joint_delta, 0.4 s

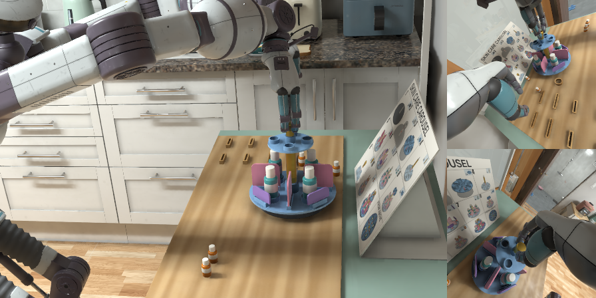R joints 146 6 -111 69 -87 109 -44, 845 10 229, 0 1 -100, 14 -99 -1, 20, tips 20 38 153, 33 79 154, 8 77 154. L joints 139 60 -98 93 107 -59 -15, 810 307 217, 0 0 -100, -70 71 0, 19, tips 22 -30 153, 23 -86 155, 9 -54 93. Torso joints 328. Base. Camera 963 -1377 821, -18 89 -42, 98 16 -8

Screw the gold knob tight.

R501499498499494499488487t499500500i500499500m500499500 L500499500499500500500500t500500500i500499500m500500500 B500500500
